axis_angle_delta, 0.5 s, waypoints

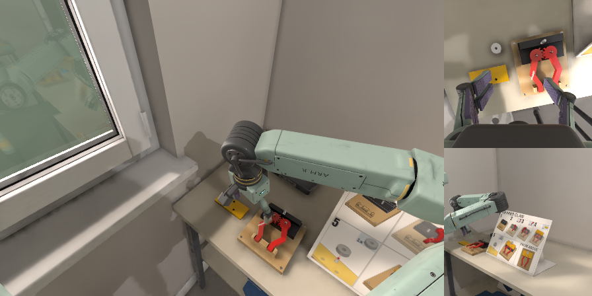R 566 119 91, 20 -10 -98, -42 -91 1, 96. Base. Camera 231 40 571, 68 36 -64, 47 -89 0

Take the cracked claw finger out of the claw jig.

position: -1.4 -3.5 0.0; rotation: -0.27 -0.69 -0.67 7.4; gripper: 3.4
base: 0.0 0.0 0.0
